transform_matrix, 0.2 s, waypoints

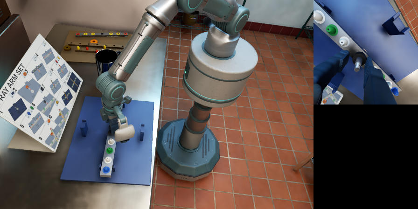R 439 506 975, -1 1 -100, -60 80 1, 44. Base. Camera 266 1017 1777, 2 -65 -76, -98 -15 10
matrix: -0.797 -0.604 -0.005 0.439 -0.604 0.797 0.010 0.506 -0.002 0.011 -1.000 0.975; gripper: 0.044
base: 0.000 0.000 0.000

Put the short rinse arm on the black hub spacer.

matrix: -0.797 -0.604 -0.006 0.439 -0.604 0.797 0.010 0.505 -0.002 0.012 -1.000 1.007
